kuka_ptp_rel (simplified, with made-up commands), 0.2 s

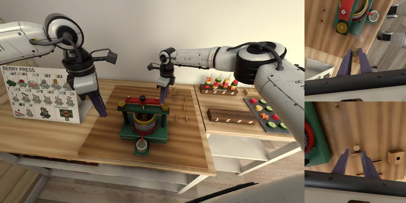R joints 95 22 -113 56 -74 75 -19, 603 -204 86, 0 0 -100, 77 -63 0, 39. L joints 103 27 -92 95 -78 93 -13, 460 98 226, -1 0 -100, -98 -17 0, 20. Torso joints 377. Base. Head -14 45. Camera 149 -19 548, 69 -17 -71, -24 -97 0

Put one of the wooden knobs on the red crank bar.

R: PTP_REL {A1 -1.59, A2 -1.98, A3 0.22, A4 -3.64, A5 0.10, A6 -0.25, A7 -1.41}
L: PTP_REL {A1 2.84, A2 -5.64, A3 2.22, A4 -6.85, A5 2.72, A6 3.55, A7 -0.42}
L: GRIP(11.7)
